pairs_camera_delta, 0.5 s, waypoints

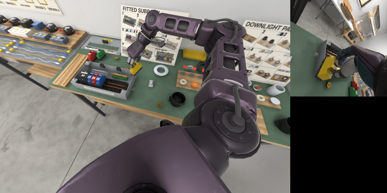R -56 -182 524, -20 32 93, -69 62 -36, 29, tips 12 19 104, 20 65 106, 5 55 104, -9 36 47, -18 35 43. Base. Camera 1381, 0 -47 -88

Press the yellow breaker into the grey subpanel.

position x=-135 y=+43 z=-11 rotation rx=+1.4 ry=-10.6 rz=-21.7 grip=-11 thumb thumb_x=+2 thumb_y=+1 thumb_z=+0 index index_x=-1 index_y=-6 index_z=-1 middle middle_x=+0 middle_y=+4 middle_z=+1 ring ring_x=+0 ring_y=-1 ring_z=+3 little little_x=+1 little_y=-1 little_z=+3 | base forward=+0 left=+0 turn_left=+0.0
